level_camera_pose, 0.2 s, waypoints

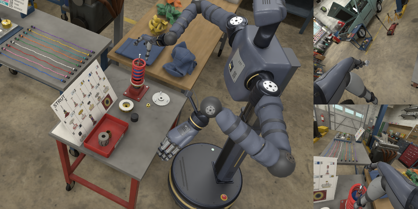R 44 1162 1396, -40 91 -8, -56 -18 81, 96, tips 15 -12 123, 24 106 124, 6 106 126, -10 40 66, -22 39 59. L 172 960 626, 0 100 0, 87 0 50, 96, tips 15 12 123, 21 -106 124, 4 -106 125, -13 -107 122, -28 -104 102. Base. Camera 1512, 9 76 65, 99 -11 0
R511791599460591492444482581096t500500500i500500500m500500500r500500500l500500500 L543740406500600500587500550096t500500500i500500500m500500500r500500500l500500500 B500500500

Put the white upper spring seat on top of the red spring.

R508789592465593491438484577096t500499500
